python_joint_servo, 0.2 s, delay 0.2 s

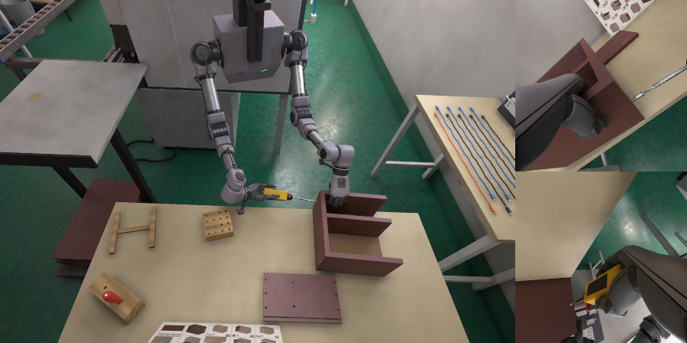R joints 34 -1 64 61 -95 142, 603 -41 851, 39 92 -1, -58 24 -78, 34, tips 5 24 123, 23 71 125, 5 75 125, -13 77 122, -32 67 109. L joints 41 -6 65 8 -71 -21, 694 181 869, 2 1 -100, -92 39 -1, 11, tips 12 -35 123, 22 -61 125, 5 -61 125, -12 -61 122, -31 -61 110. Torso joints 431. Base. Camera 1161 -343 1855, -57 21 -79, 30 95 3
right.servo_j([0.591, -0.022, 1.115, 1.069, -1.662, 2.474])
right.gripper.move(0.034)
right.move_thumb(0.005, 0.024, 0.123)
right.move_index(0.023, 0.071, 0.125)
right.move_middle(0.005, 0.075, 0.125)
right.move_ring(-0.013, 0.077, 0.122)
right.move_little(-0.032, 0.067, 0.109)
left.servo_j([0.716, -0.099, 1.143, 0.139, -1.238, -0.369])
left.gripper.move(0.011)
left.move_thumb(0.012, -0.035, 0.123)
left.move_index(0.022, -0.061, 0.125)
left.move_middle(0.005, -0.061, 0.125)
left.move_ring(-0.012, -0.061, 0.122)
left.move_little(-0.031, -0.061, 0.110)
torso.move(0.431)
base.move(0.000, 0.000, 0.000)

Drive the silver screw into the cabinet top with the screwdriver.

right.servo_j([0.595, -0.037, 1.109, 1.070, -1.654, 2.484])
right.gripper.move(0.019)
right.move_thumb(0.022, 0.078, 0.091)
right.move_index(0.020, 0.040, 0.113)
right.move_middle(0.005, 0.053, 0.118)
right.move_ring(-0.013, 0.069, 0.120)
left.servo_j([0.694, -0.106, 1.150, 0.142, -1.240, -0.366])
left.gripper.move(0.000)
left.move_thumb(0.025, -0.087, 0.085)
left.move_index(0.020, -0.030, 0.109)
left.move_middle(0.005, -0.042, 0.117)
left.move_ring(-0.011, -0.052, 0.119)
left.move_little(-0.031, -0.056, 0.109)
